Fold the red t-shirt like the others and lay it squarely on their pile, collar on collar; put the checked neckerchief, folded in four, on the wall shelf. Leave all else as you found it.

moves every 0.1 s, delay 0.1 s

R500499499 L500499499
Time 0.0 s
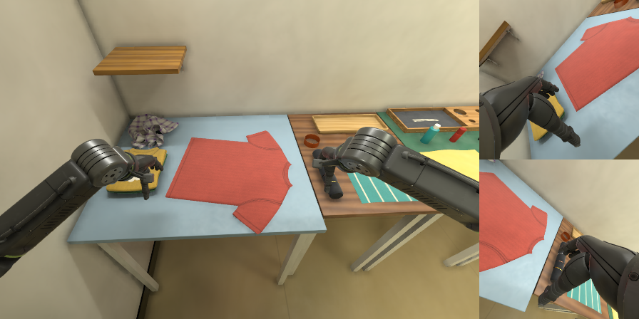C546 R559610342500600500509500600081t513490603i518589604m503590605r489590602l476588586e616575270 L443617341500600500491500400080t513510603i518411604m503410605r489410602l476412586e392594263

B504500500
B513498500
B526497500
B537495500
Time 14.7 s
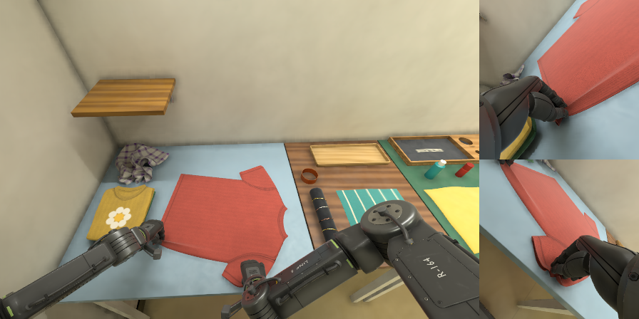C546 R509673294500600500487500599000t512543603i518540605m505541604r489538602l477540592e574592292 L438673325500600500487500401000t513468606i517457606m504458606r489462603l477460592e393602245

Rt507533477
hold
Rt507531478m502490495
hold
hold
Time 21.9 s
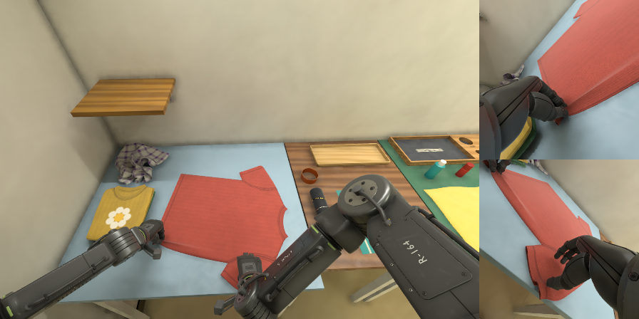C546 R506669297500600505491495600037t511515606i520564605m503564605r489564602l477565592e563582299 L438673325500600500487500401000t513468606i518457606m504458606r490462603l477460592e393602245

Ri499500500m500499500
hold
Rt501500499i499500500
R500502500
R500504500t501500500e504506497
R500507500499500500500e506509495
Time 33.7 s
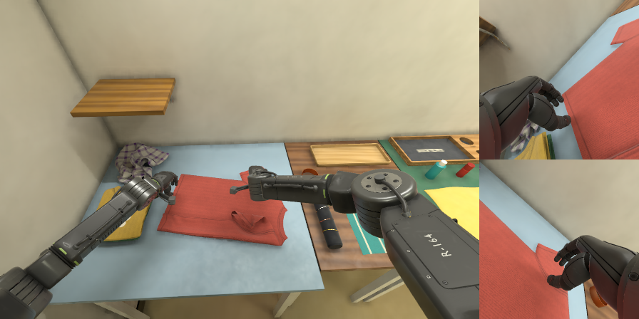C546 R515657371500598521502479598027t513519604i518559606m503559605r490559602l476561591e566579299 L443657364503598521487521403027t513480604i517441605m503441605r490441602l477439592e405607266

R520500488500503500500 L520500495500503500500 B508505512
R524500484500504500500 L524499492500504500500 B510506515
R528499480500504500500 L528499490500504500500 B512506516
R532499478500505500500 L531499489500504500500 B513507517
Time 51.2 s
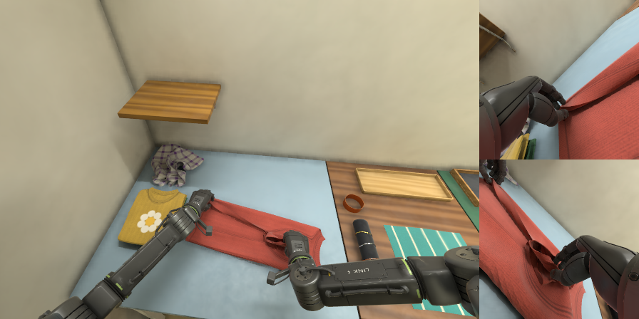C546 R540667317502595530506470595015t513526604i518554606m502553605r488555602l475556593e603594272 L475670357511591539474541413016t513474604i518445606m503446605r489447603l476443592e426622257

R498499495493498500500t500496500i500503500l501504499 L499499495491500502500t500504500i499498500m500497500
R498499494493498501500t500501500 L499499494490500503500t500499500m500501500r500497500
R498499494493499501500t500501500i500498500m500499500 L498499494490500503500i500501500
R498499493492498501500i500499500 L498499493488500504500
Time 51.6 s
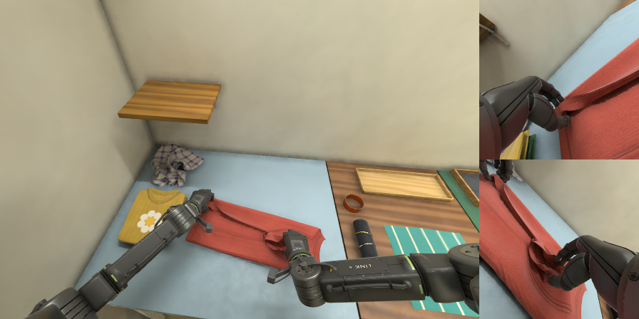C546 R540667315501597523505477597027t513520604i518560605m503559605r489559602l476560592e604593273 L475670356509595529473531409028t512481604i517441606m503441605r489441602l476440592e423620261

R498500491490498500500 L498499492487500504500e490489517
R497500489489497500500 L497499490486501504500
R496500487488497500500 L496499489485501504500
R495500486488497500500 L496499488485500504500
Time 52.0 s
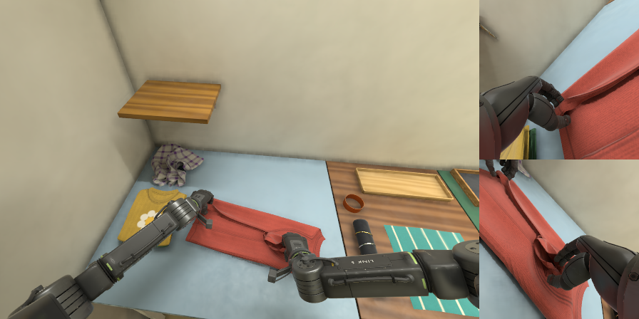C546 R539667312500599512502488599026t513520604i517559605m504558605r489559602l476561592e604591273 L474670353505599516472517406026t512480604i517441605m503441605r489441602l476440592e420617265

R495500485488497500500 L496499488485500505500
R495500484491497500500 L497499487488500504500
R495500483494498500500 L496499487491500503500
R495501483496498500500 L496499487494500502500
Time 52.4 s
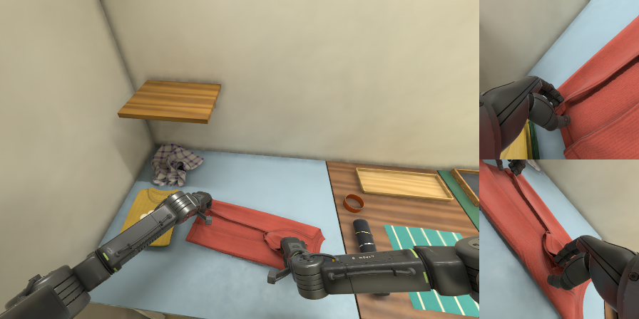C546 R537667307500600501499499600026t513520604i517559605m504558605r489559602l476561592e605590274 L472670349500600501471501404026t512480604i517441605m503441605r489441602l476440592e418614269

R495501482497498500500 L496499487495500501500
R494501482497498500500 L496499487496500501500
R495501483497498500500 L497499487496500501500
R495501484497498500500 L497499487496500501500
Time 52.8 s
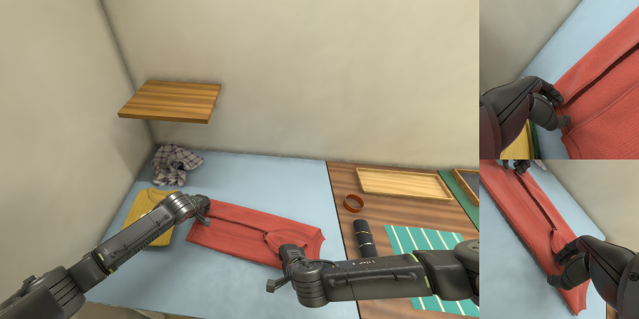C546 R536667302500600497497503600026t513520604i517559605m504558605r489559602l476561592e605591273 L471670345499600495471495404026t512480604i517441605m503441605r489441602l476440592e416613268

R496500485497497500500 L497499488496500501500
R496499487498497500500 L496497488497501501500
R497498489499496500500e501497502 L496495488499503500500
R498493491501494500500 L496491488501505500500
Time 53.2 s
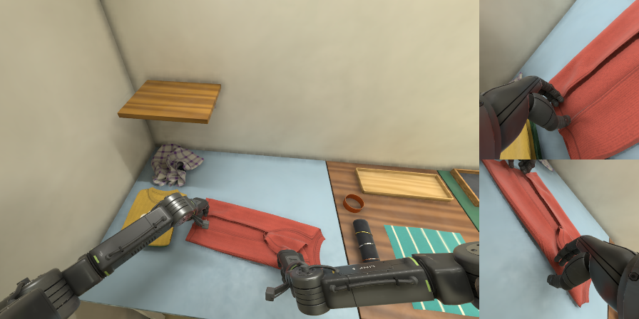C546 R534667298500600494494506600026t513520604i517559605m504558605r489559602l476561592e605591273 L470670341498600492471491405026t512480604i517441605m503441605r489441602l476440592e414613267

R498487493502492501500 L496486487503506499500
R498479494503491501500 L497480487504506498500
R498474494503491501500 L497475488505507498500
R499469494504491500500 L497470488505507498500
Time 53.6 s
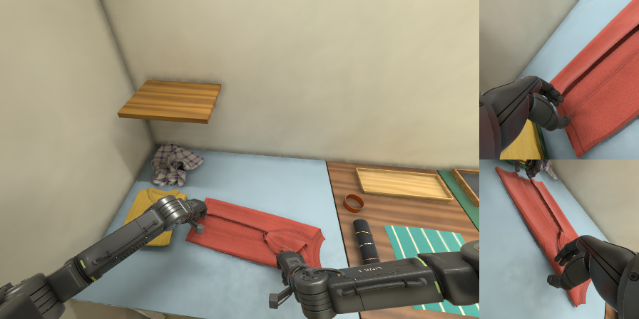C546 R534663296500600496486504599026t513520604i517559605m504558605r489559602l476561592e607589273 L469665337498600495465495406026t512480604i517441605m503441605r489441602l476440592e410611264

R500468496504492500500e511482500 L497470489505507498500
R500475497503494500500 L498477491
hold
hold
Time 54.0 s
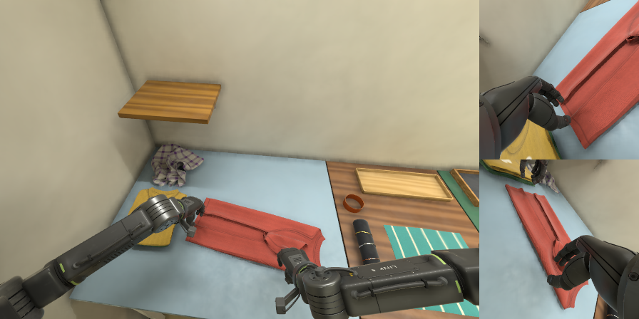C546 R534654295500600500478500597026t513520604i517559605m504558605r489559602l476561592e610585273 L468657335500600500459500409026t512480604i517441605m503441605r489441602l476440592e404608262

L500498499500501500500
hold
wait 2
R496498501500498500500t500497500i500503500m500503500r500503500l500503500 L500498502500503500500t500503500i500497500m500497500r500497500l501497499
R492497504500495501500 L501496506501506499500
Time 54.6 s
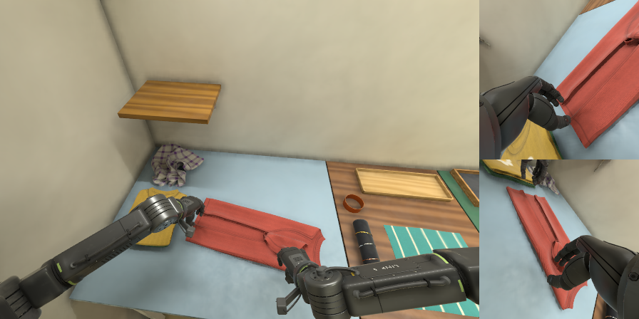C546 R533654295500600500477500597026t513520604i517559605m504558605r489559602l476561592e610584272 L468656334500600500458500409026t512480604i517441605m503441605r489441602l476440592e403607262

R487495506501493501500 L502495509501509499500
R484495508501491501500 L503494511501511499500
R481494509502490501500 L504494512501513499500
R480494510502490501500 L504493513502514499500
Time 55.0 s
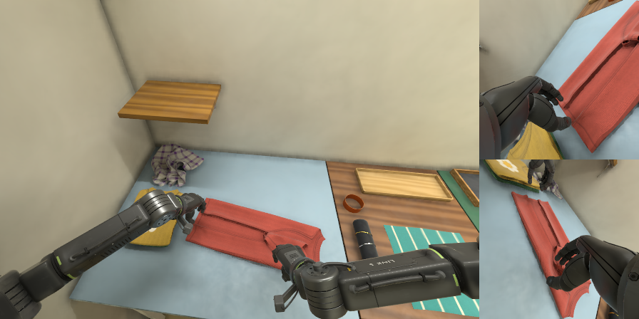C546 R530653297499600501471499596032t513517604i517562605m504561605r489562603l476563592e609583275 L469655337501600501451501413032t512483604i517438605m503438605r489438602l477437591e402605265

R477493510502489501500 L504492514502516498500
R476494512502488501500e485493519 L504493514502517498500
R473494513502487501500 L504493514502518498500
R471494514502486501500 L504494514502518498500
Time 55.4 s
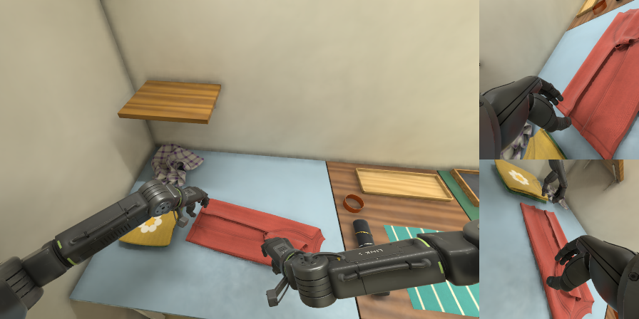C546 R523651300498600503460497591032t513517604i517562605m504561605r489562603l476563592e605582279 L470653341502600502437503423032t512483604i517438605m503438605r489438602l477437591e402602269

R469494514502486501500 L504494514502519498500
R467495514502485501500 L504495514502519498500
R466496515502485501500 L504495514502521499500
R465497516502485501500e473492521 L504496513501522501500
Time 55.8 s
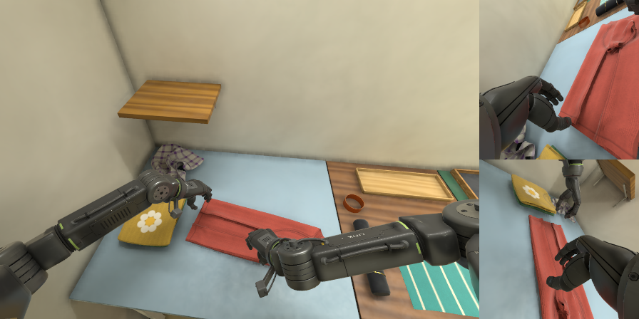C546 R513649305497600504446495584032t513517604i517562605m504561605r489562603l476563592e599580285 L471652346505600503422506437032t512483604i517438605m503438605r489438602l477437591e403599275

R464497516501485501500e470490522 L503497513500523502500
R462498517500485500500e467488523 L504497513500524502500
R461499517500485500500e464488522 L503497512500524502500
R460499517499486499500 L504497511500523502500
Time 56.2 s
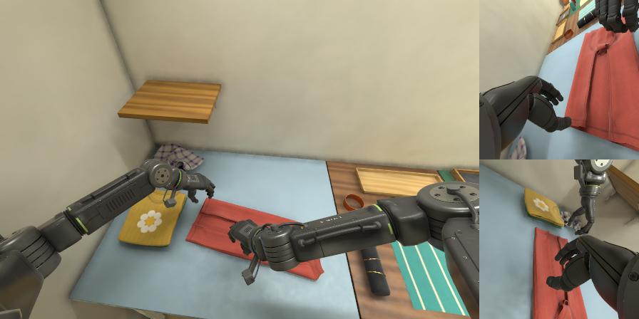C546 R502648310496600505433494574032t513517604i517562605m504561605r489562603l476563592e590577292 L472651350504600502409505458032t512483604i517438605m503438605r489438602l477437591e407597281

R460499517500486499500 L503497510500522502500
R460499517499486499500 L503497508500521502500
R460499517500486500500 L502497507500521502500
R461499516500487500500 L502497507500520501500
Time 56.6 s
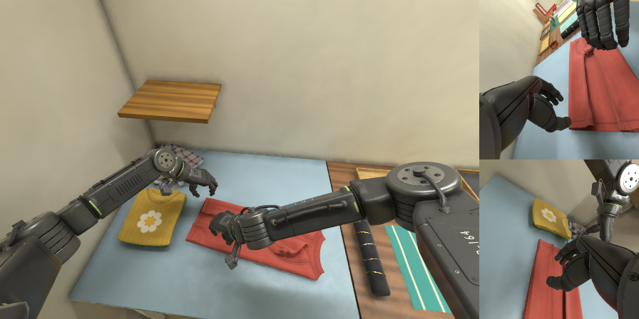C546 R489649316497600503422496562032t513517604i517562605m504561605r489562603l476564592e577573299 L473650354503600501402503482032t512483604i517438605m503438605r489438602l477437591e414596288

R462500515500488500500e460494508 L502498506500518502500
R463500515500488499500e459494506 L502499505499516502500
R465501514499489499500e460495504 L502499504499515502500
R467501513500490499500e462497502 L502499503500513502500e516490515
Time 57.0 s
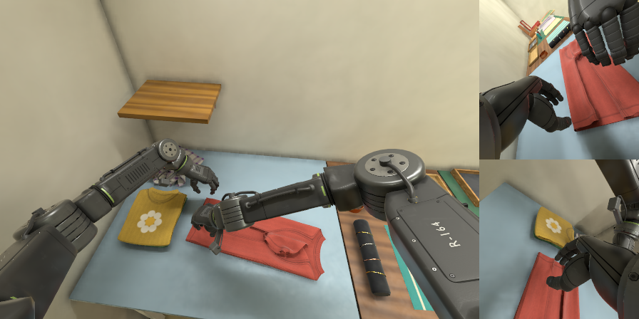C546 R477649321498600502414497550032t513517604i517562605m504561605r489562603l476564592e564570302 L474650356501600500400501503032t512483604i517438605m503438605r489438602l477437591e420594293

R471501511500491500500e467501500 L501499502500509501500
R475500510500492500500e473505498
R483500506
hold
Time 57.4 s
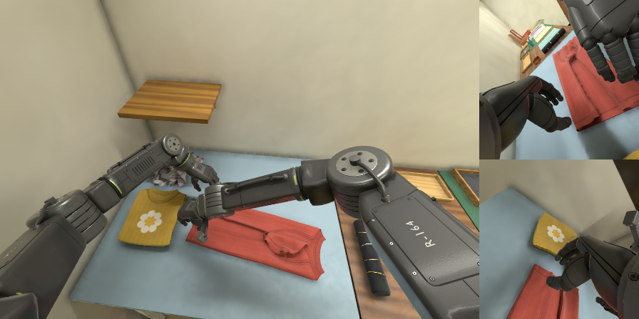C546 R467650325499600500409499541032t513517604i517562605m504561605r489562603l476564592e553570302 L474650357500600500401500515032t512483604i517438605m503438605r489438602l477437591e424592296

hold
R500499499
hold
hold
hold
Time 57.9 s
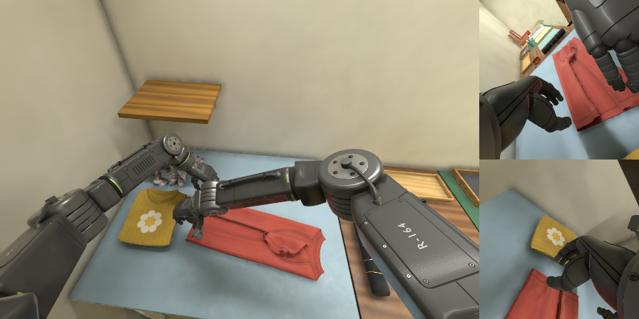C546 R464650326499600500408499539032t513517604i517562605m504561605r489562603l476564592e550571302 L474650358500600500401500515032t512483604i517438605m503438605r489438602l477437591e424592297

hold
R502499499
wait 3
R501500498
R501504498e500505500 L501504498e502505501
R501512498e500513500 L501512498e502513501
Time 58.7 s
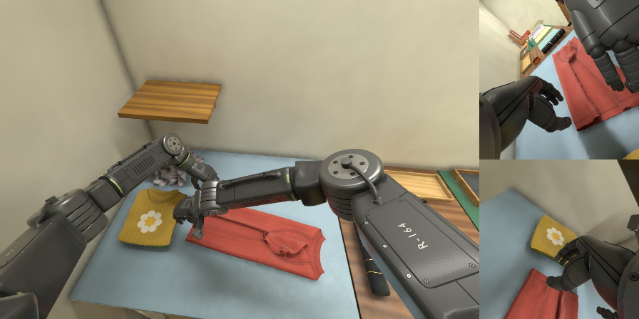C546 R464650326499600500408499539032t513517604i517562605m504561605r489562603l476564592e550571302 L474650358500600500401500515032t512483604i517438605m503438605r489438602l477437591e424592297

R501522498e499523500 L501522498e502522501
R501529499e499529499 L501529499e503528501
R501533499e499533499 L501532499e504530501
R501531499e499531499 L501531499e504530501
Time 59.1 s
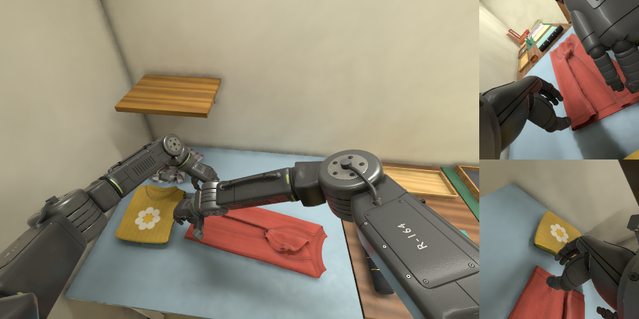C546 R464651326499600500408499539032t513517604i517562605m504561605r489562603l476564592e550570302 L474651357500600500401500515032t512483604i517438605m503438605r489438602l477437591e424591297

R501525498e500527500 L501525499e501528501
R501516498 L501516499e501520501
hold
hold
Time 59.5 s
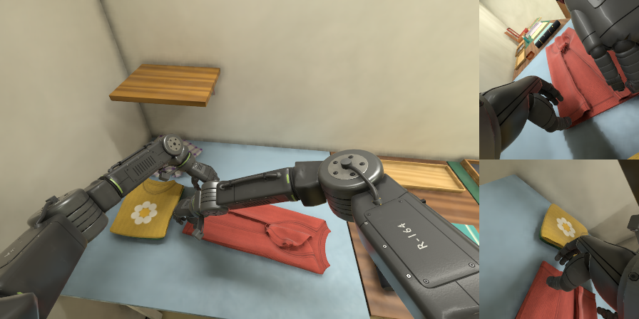C546 R464650326499600500408499539032t513517604i517562605m504561605r489562603l476564592e550570302 L474650357500600500401500515032t512483604i517438605m503438605r489438602l477437591e424591297

L500500498
hold
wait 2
R501502498 L501502499
R501506498e501511497 L501505499
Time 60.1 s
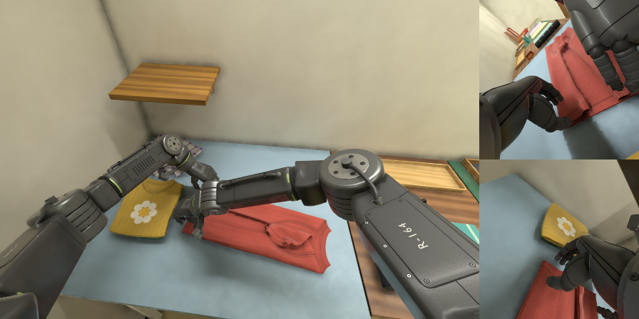C546 R464650326499600500408499539032t513517604i517562605m504561605r489562603l476564592e550571302 L474650357500600500401500515032t512483604i517438605m503438605r489438602l477437591e424592297

R500510498e500515496 L501509498
R501512499e500518495 L501512498
R501514499e500518494 L502514498
R501514499e499518494 L502514499
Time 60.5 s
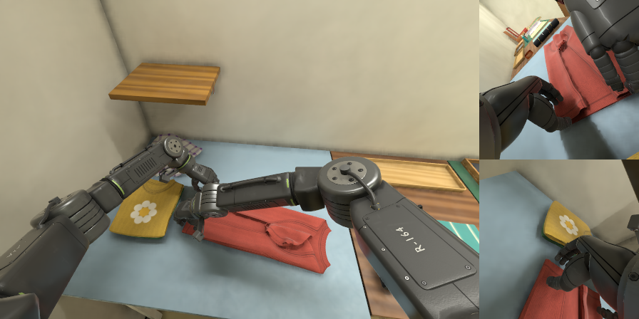C546 R464653326499600500408499539032t513517604i517562605m504561605r489562603l476564592e550574301 L474653357500600500401500515032t512483604i517438605m503438605r489438602l477437591e425593297

R501513499e499517494 L502512499
R500511498501500501500e500516494 L501510499501500501500
R500507499
L501504498
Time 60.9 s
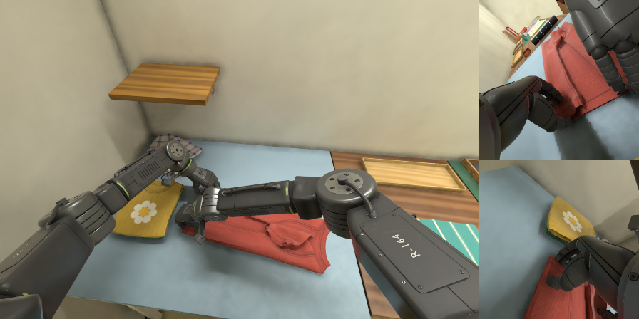C546 R464657326498600501408498539032t512517604i517562605m504561605r489562603l476564592e550580299 L474657358500600500401500515032t512483604i517438605m503438605r489438602l477437591e427594297

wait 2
L500502499m500500501
Rt501501500
Rt500504500i500497500m500497500r500496500l500496500 Lt500496500i501502500m500502500r500503500l500504500
R502502498t500505500i500495500m500496500r500494500l500494500 L501502499t500495500i500504500m500504500r500505500l500506500
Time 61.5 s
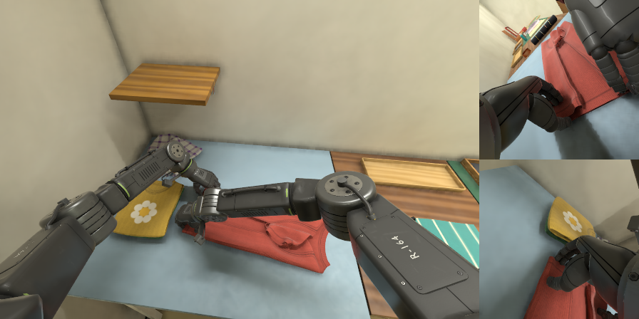C546 R464657327498600501408498539032t512517604i517562605m504561605r489562603l476563592e550581299 L474658358500600500401500515031t512483604i517439605m503439605r489438602l477437591e428594297

R503502498m500496500e504506498 L502502499m500504500r500505500
R504502497t500505500i500495500m500496500r500494500l501495500e506509497 L503502498t500496500i500504500m500504500r500505500l500505500
R504503497i500495500m500496500r500494500l501495500e507511496 L503502498t500496500i500504500m500504500r500505500l500504500
R504503497t501504500i500495500m500496500r500494500l500495500e507511496 L504502498m500504500r500505500l500504500
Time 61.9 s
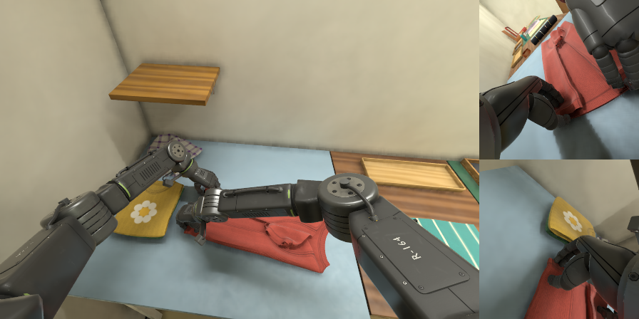C546 R465657327498600501408498539023t512520604i517556605m504556605r489555603l477557592e551582299 L475658358500600500401500515022t512478604i517443605m503443605r489444602l477443591e428594298

R505502498t501504500i500495500m500496500r500494499l500495500e507511496 L504502498t500496500i500503500r500505500l500504500
R505502497t501504500i500495500m500496500r500494499l500495500e508511495 L504502498t500496500i500503501m500504501r500505500l500504500
R505502497t501504501i500495500m500496501r500494500l500495500e507511495 L504502498t500496500i500503501r500505500l500504500
R505502497i500494500m500496501r500495500l500495500 L504502498t500496500i500503501m500504501r500505500l500504500
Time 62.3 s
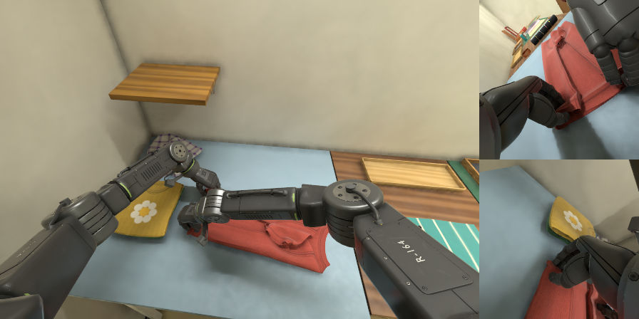C546 R466657326498600501408498539013t512525604i517550606m504551605r489547602l477550592e554585298 L476657358500600500401500515013t512474604i517448605m503448605r489450602l477448591e428594297

R505503497t501504500i500494499m500496500r500495500l500495500 L504502498t500495500i500504500m500505500r500506500l500504500
R505503498t501506500i500493500m500494500r500494500l500495500 L504502499t500495500i500505500m500505500r500506500l500504500
R505503498i500493499m500494500r500494500l500495500 L503502499t500495500i500505500m500505500r500506500l500504500
R504503498t501506500i500493499m500494500l500495500 L502502499t500494499i500504500m500505500r500506499l500504500
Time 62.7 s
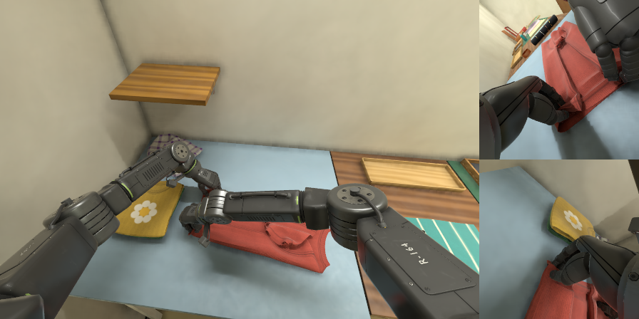C546 R467657326498600501408497539006t512529605i518547606m504547606r489542603l476544592e556586297 L478657357500600500401500515005t513471605i517453605m503453605r489456603l477453591e429594298

Rt501502499i500491497m500493499 Lt500497499i500505500m500505500l500504500
Rt501505499i500495499m500497499 Li500506499m500506500l500504500
Rt503523492i498487495m500493496 Li500506499m500506500l500504500
Rt505538482i497482491m501490494 L500503499t501487496i500506498m501503498
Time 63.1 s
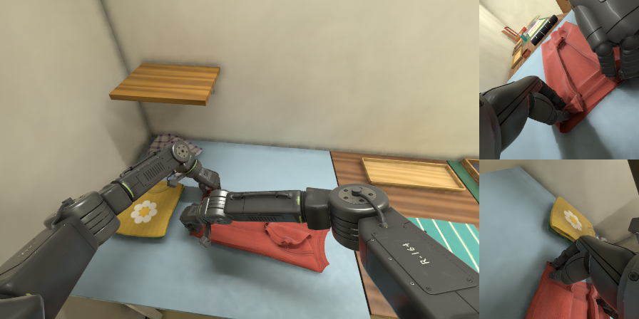C546 R467657326498600501408497538004t512527606i518542606m503544606r489540603l476540592e556586297 L478657358500600500401500515003t513473605i517457606m503457606r489461602l476458592e429594298

Rt507545472i497476486m501487492 Lt503470488i499513494m501506496r500501500
Lt505457476i498521489m501510493
Ri497475486 Lt506455472i498522487m501512493
Rt507542473
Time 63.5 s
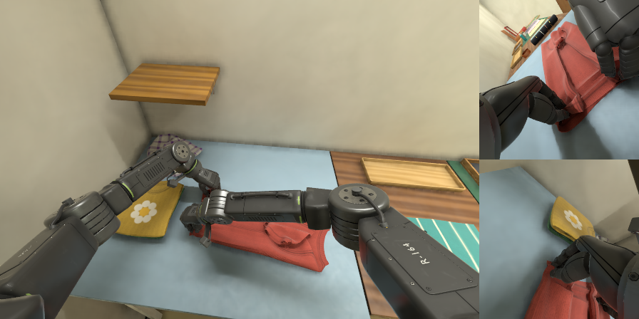C546 R468657326498600501408498539001t512530605i518544606m504544606r489541604l476540592e556586297 L478657358500600500401500515000t513471605i517459605m505458605r489462602l477460591e429595298

Lt506457473
hold
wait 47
R502497498 L502496498500499499500
R504491498 L504490498
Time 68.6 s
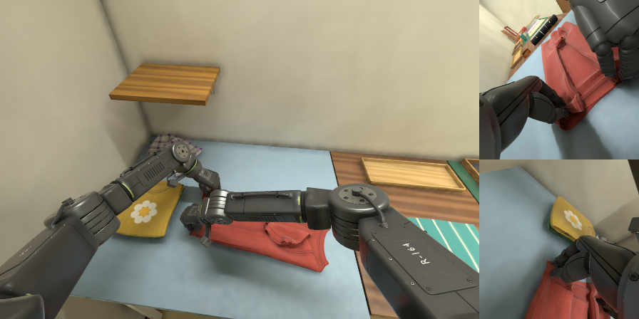C546 R468657326498600501408498539001t512530605i518544606m504544606r489541604l476540592e556586297 L478657358500600500401500515000t513469605i518457606m504457605r489462602l477460591e429594298

R506484497500500501500 L506484497500500498500
R508479496 L508478496500500498500i497524487
R510476495 L510476495500500498500
R512475495500500501500 L512475495499500498500
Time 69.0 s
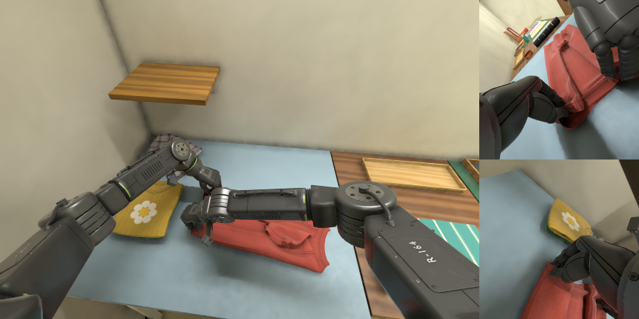C546 R469653324497600501408497539001t512531605i518544606m504544606r489541604l476540592e560585297 L480654356501600500401501515000t513468605i518457606m504457606r489462602l477460591e427594296

R513475495500500501500 L513475495499500498500
R514474495501500502500 L514474495499500498500m501514492
R517473494 L517473494500500498500e496489505
R519472493501500502500 L519472493500500498500e495486507
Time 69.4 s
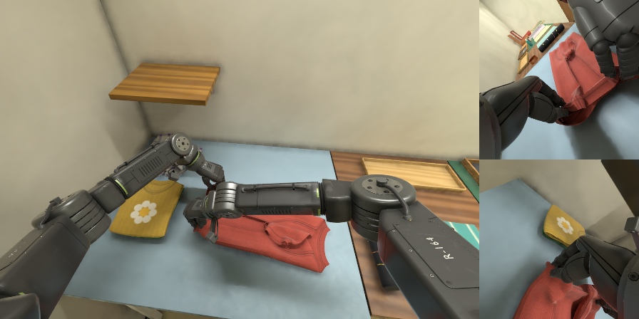C546 R473646324496600502408496539001t512531605i518544606m504544606r489541603l476540592e566581298 L483646355503600500401503515000t513468605i518457606m503456606r489462602l477460591e425593297

R521472492e526482501 L521471492500500497500e497486507
R523473492500500502500 L522471492
R525473492500499502500 L524472491499500497500i496525486
R526474491500499502500 L525474491
